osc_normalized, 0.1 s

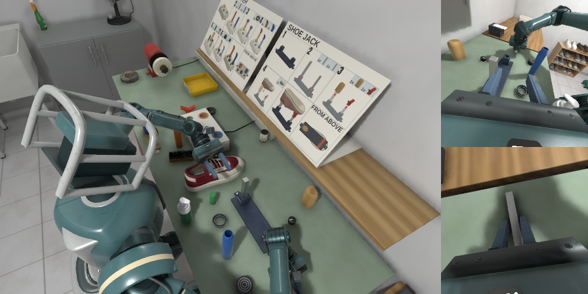R 440 -367 818, 3 -61 -79, -100 -6 0, 24. L 401 66 979, 13 -94 -31, -99 -14 1, 52. Base. Camera 118 -472 1749, 32 61 -72, 89 -46 0

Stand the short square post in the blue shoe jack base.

[0.000, 0.000, 0.000, 0.000, 0.000, 0.000, 1.00, 0.000, 0.000, 0.000, 0.000, 0.000, 0.000, 0.06, 0.000, 0.000, 0.000]
